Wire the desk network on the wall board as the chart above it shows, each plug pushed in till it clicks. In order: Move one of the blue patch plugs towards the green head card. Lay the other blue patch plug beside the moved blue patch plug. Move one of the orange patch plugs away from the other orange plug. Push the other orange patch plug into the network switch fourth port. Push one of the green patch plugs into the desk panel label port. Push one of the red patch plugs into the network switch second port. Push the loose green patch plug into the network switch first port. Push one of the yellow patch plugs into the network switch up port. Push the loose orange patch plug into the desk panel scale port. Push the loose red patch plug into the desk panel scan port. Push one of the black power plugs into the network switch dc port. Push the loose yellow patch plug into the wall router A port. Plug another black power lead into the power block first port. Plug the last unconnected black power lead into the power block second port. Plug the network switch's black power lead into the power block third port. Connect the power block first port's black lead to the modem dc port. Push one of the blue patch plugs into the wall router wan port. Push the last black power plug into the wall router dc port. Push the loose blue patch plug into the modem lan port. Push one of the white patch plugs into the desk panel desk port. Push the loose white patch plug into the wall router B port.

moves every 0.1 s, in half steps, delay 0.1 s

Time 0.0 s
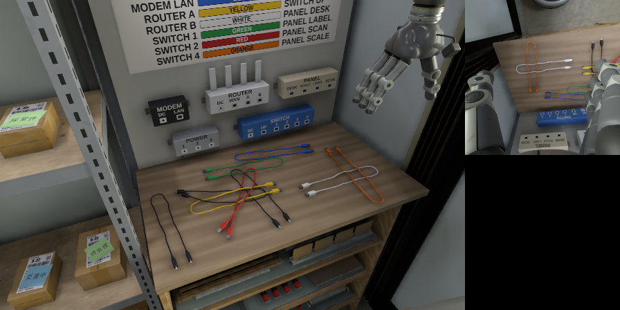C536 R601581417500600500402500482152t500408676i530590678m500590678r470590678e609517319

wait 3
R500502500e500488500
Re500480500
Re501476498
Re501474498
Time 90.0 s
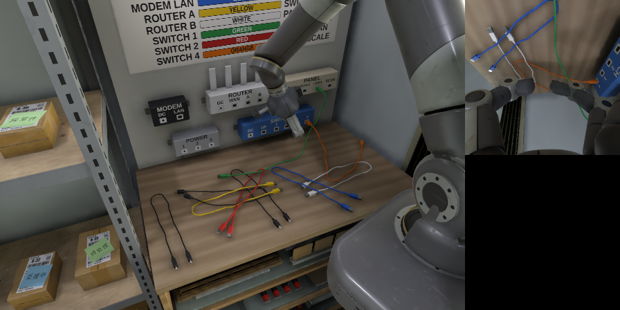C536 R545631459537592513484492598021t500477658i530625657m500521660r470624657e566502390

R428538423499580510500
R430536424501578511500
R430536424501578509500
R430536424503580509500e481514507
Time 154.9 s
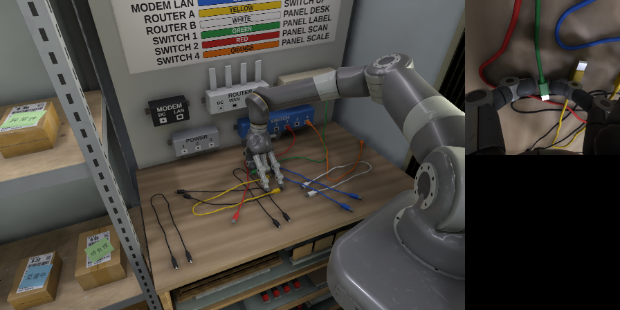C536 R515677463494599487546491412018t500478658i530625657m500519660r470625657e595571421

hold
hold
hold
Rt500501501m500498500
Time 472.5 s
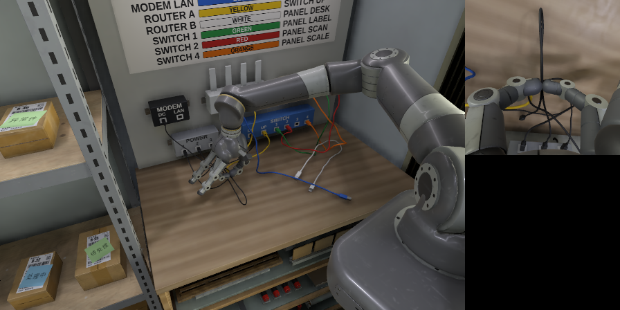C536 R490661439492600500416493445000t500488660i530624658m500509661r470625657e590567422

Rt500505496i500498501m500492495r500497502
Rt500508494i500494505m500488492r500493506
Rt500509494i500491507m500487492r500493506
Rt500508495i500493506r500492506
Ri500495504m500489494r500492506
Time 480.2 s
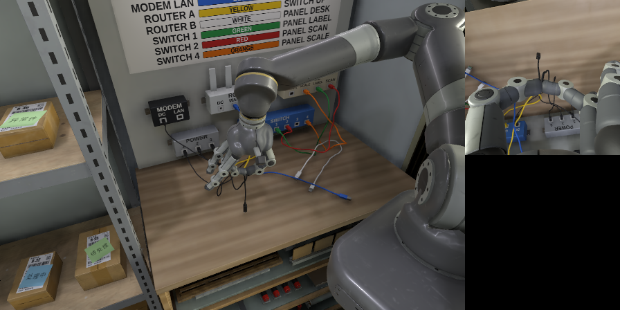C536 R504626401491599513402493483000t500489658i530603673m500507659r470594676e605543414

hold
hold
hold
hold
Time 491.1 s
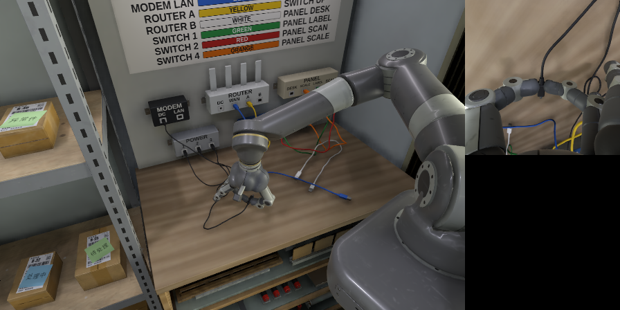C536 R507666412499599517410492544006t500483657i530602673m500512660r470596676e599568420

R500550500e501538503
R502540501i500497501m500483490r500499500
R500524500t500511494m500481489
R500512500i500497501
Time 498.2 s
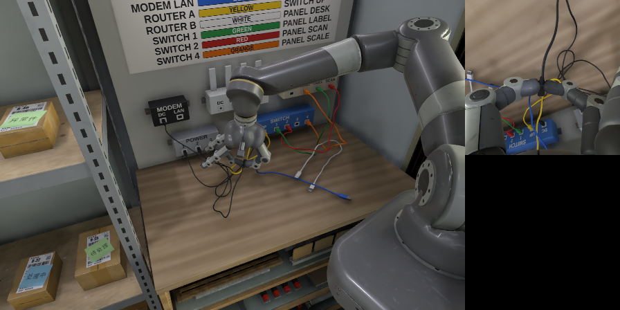C536 R503637428496599516402494516005t500484657i530618663m500512660r470626655e602549417

R475460605507454490500e463470497
R476462604507454492500e463480499
R477462602507456492500e462488501
R478468598508460494500e460494502
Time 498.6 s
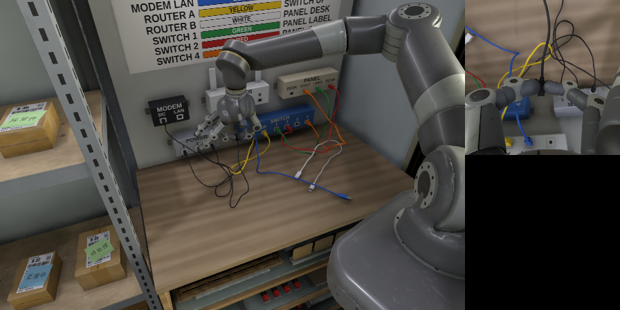C536 R497627450498598518402501481005t500484657i530618663m500512660r470626655e594543416

R477480587508470496500e461500503
R476490576507480498500e459508504
R478500564504490499500e463516505
R481506553e465518506
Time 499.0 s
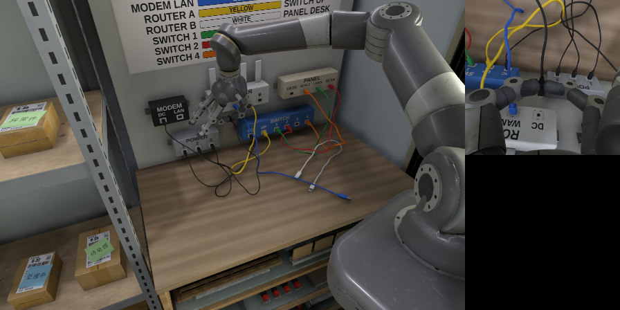C536 R492622470497598521409506458005t500484657i530618663m500512660r470626655e584543417

R486508538e474514504
R492506520e487510502
R495502509
R499500502
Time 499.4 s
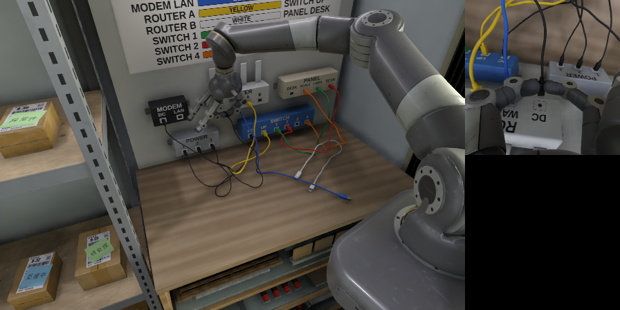C536 R489623479497598521410506457005t500484657i530618663m500512660r470626655e578546418

hold
hold
hold
hold
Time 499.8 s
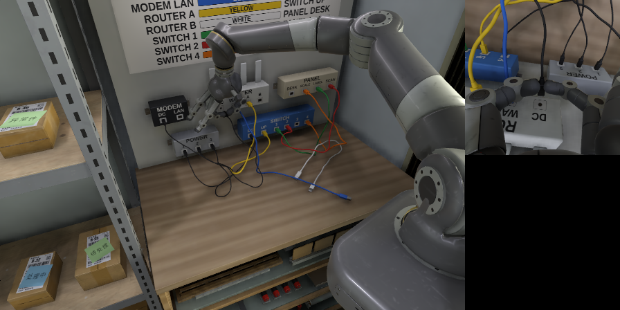C536 R489623480497598522410506457005t500484657i530618663m500512660r470626655e578546418

R496496505
R493492510
R492494512
R494498513
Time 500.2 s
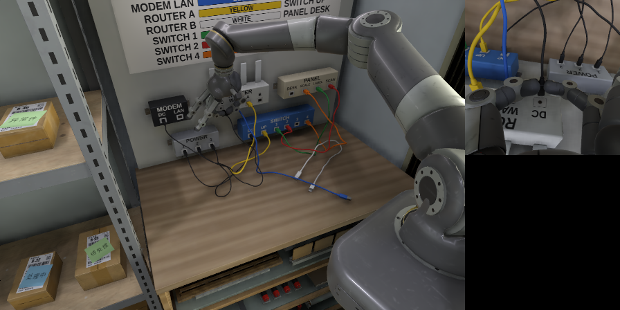C536 R488623481496598522410506457005t500484657i530618663m500512660r470626655e576546418

R496500511
R497500510
R497500510
R498500508504500501500
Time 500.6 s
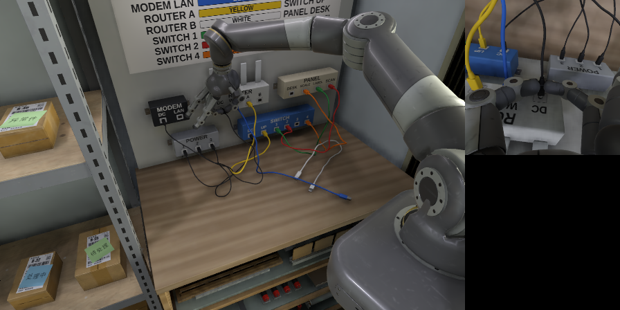C536 R487622483497598521410506457005t500484657i530618663m500512660r470626655e574547418

R498498508515500507500
R498496508526498512500
R498494506531498514500e558498501
R498494506533498515500
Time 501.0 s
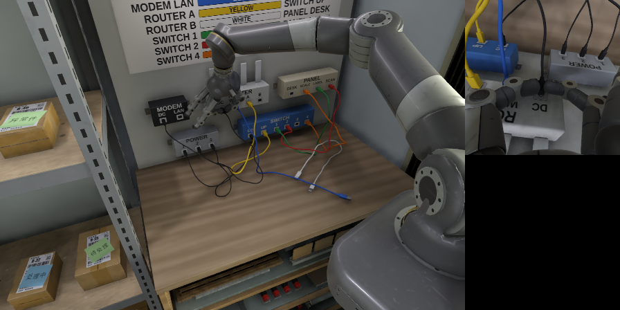C536 R486622484492595531410506458005t500484657i530618663m500512660r470626655e579546418

R498494506533498516500
R498492506531496516500
R498494508518496510500
R496496511
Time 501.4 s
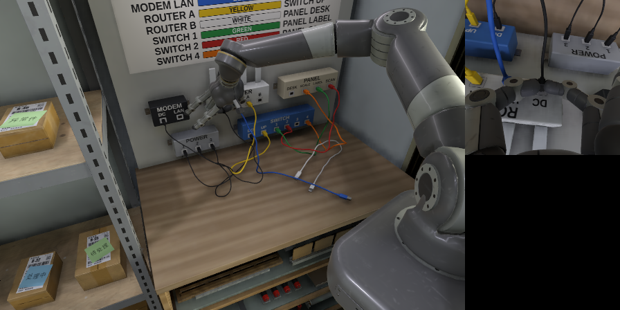C536 R486622485482583552410507458005t500484657i530618663m500512660r470626655e590546418

R496496511504500501500
hold
hold
R496498513
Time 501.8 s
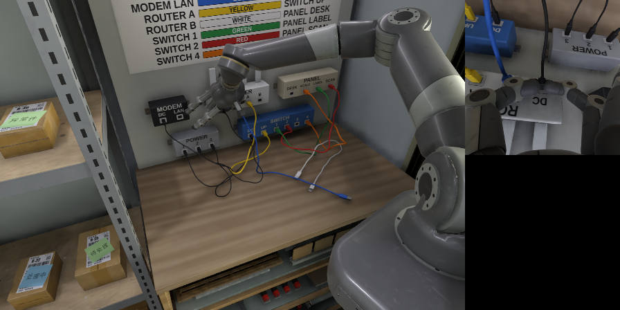C536 R486622485480582554410506458005t500484657i530618663m500512660r470626655e591546418

R492498518
R492498520
R492500518
Ri500507494r500499502
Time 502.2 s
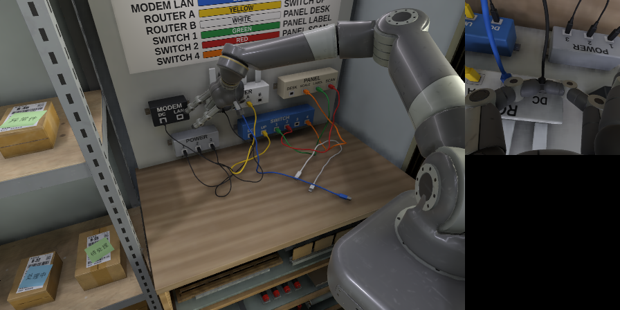C536 R485622486480582554410506458005t500484657i530618662m500512660r470626655e590546418

Rr500494506
R498500508i500507494e501506503
R500500500
R500500500r500496504
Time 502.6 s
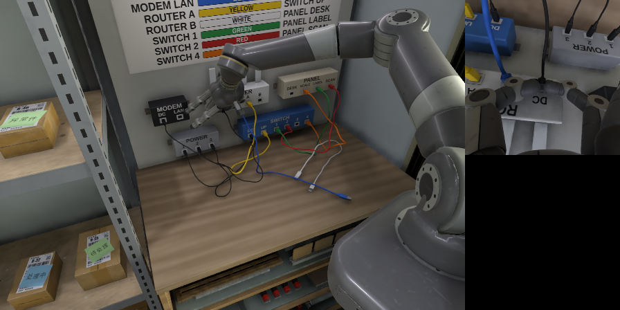C536 R485622486480581554410506457005t500484657i530624657m500512660r470625657e591546418

R500500500r500498502
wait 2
Rt500510494i500501499m500483491r500501499
Rt500499500i500501500m500499500r500499500
Rt500498500i500501500m500501500r500499500
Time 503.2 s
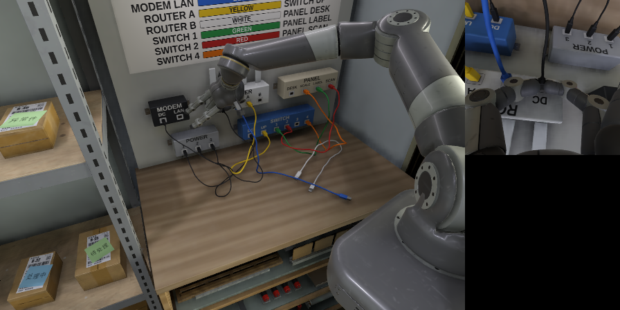C536 R485622486480581555410506457005t500484657i530625657m500512660r470624657e591546418

Rt500497500m500503500r500499501
Rt500497500m500503500
Rt500493500m500508499
Rt500495500m500508499r500501500
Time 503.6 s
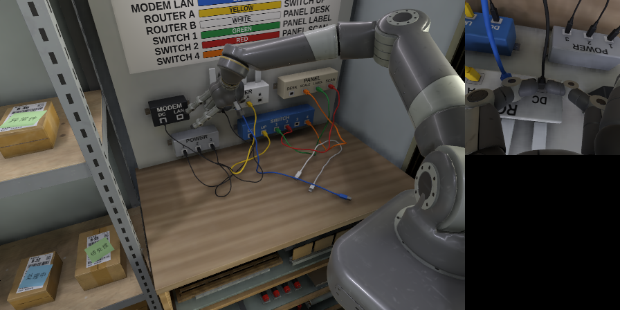C536 R485621486480581555410506457011t500481658i530621661m500515660r470624657e591546418

R500500500m500505500
Ri500504497r500501499
Rt500499501i500503497r500499501
Ri500505496m500499500r500499501
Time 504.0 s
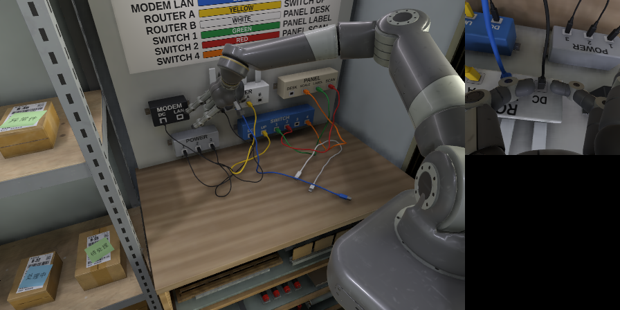C536 R485621486480581555410507457021t500477657i530620662m500522660r470624657e591546418

R502500501r500499501
R503498499
R503494497i500501499
R507482485r500501499
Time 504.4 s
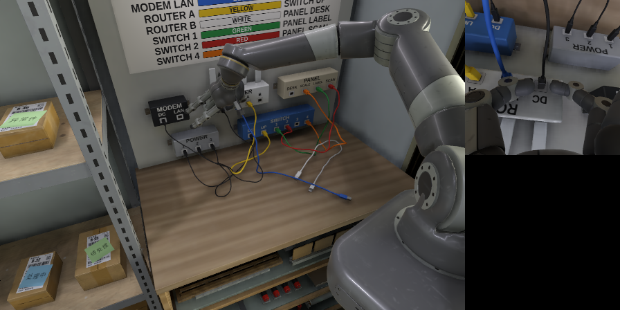C536 R486621486480581555410507457021t500476658i530624657m500521660r470624658e591546418

R511468470t500501500
R519458453498502499500e524466484
R529454440498506499500r500502498e531460480
R546460435496520499500e529452475
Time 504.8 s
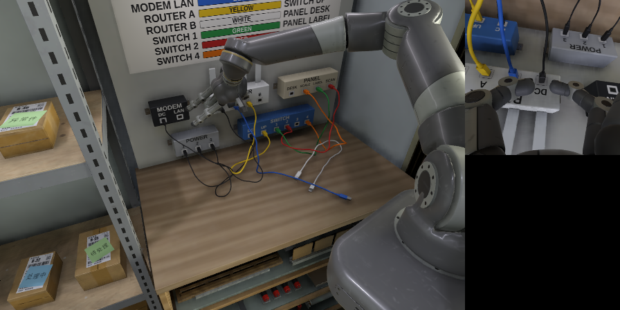C536 R488615480480581555409506458021t500477658i530624657m500521660r470623658e595540415

R566468435492540500500e519446472
R581480442487558500500e512452474
R596492448485572502500e507460479
R603502452482580503500e510470482
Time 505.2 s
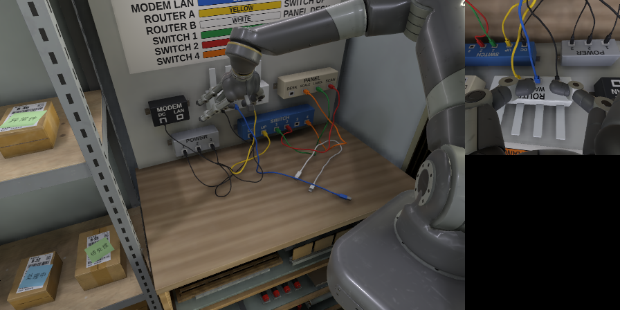C536 R502608465495584554401504484020t500477658i530625657m500521660r470623659e601530410

R604506455484584505500e519482485
R607510454485586508500e531492487
R607514454486584510500e546502487
R607516454488584511500e559510485
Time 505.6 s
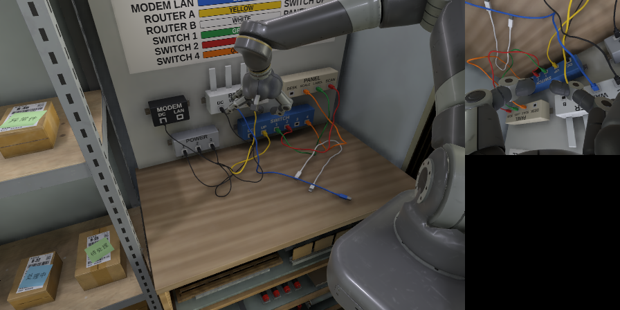C536 R526609455519590539411499545020t500477658i530625657m500521660r470623659e607526406

R607516454490584513500e571516480
R604518455493582515500e581524475
R604520455496580513500e589532469
R595532458496572511500e587540469
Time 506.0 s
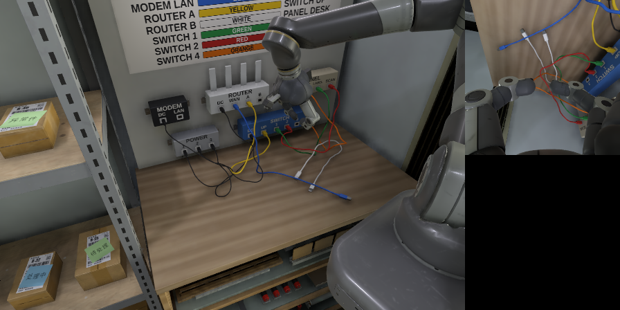C536 R550612444527595518455495589020t500477658i530625657m500521660r470623659e624529401

R580546466499562510500e578548472
R563562472500550508500e565556479
R551576476500540506500e553560483
R546584481503534505500e547564483
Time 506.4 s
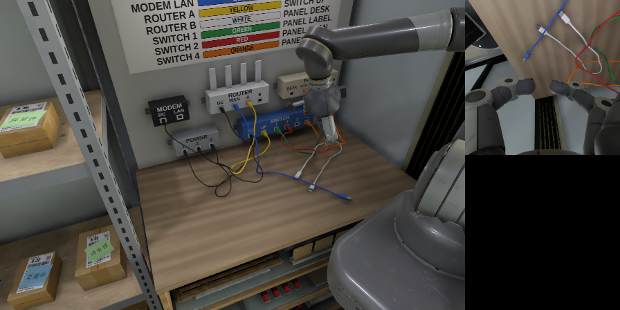C536 R568622436523597505502494600020t500477658i530625657m500521660r470623659e642540394

R544586480503534505500e546566481
R544586480503534505500e545564476
R544584480505532506500e545564470
R541580482505530506500e542564467
